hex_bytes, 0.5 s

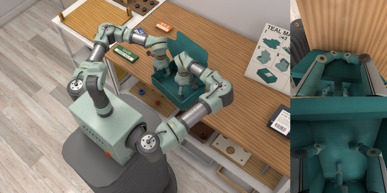R 59 1330 929, 1 100 1, -99 1 -12, 68, tips 0 -47 147, 34 19 145, -34 21 145. L -55 1318 1037, 0 100 0, 20 -1 98, 5, tips 0 13 143, 5 5 143, -9 -7 144. Base. Camera 1346, -10 83 56, 99 12 0

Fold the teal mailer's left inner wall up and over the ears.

7FF7FB8038008008005268008117FC83E82A8007D081A7F68138117D68058088F6FCE8008DC88596E7FB8EA6BB6F4936800800800
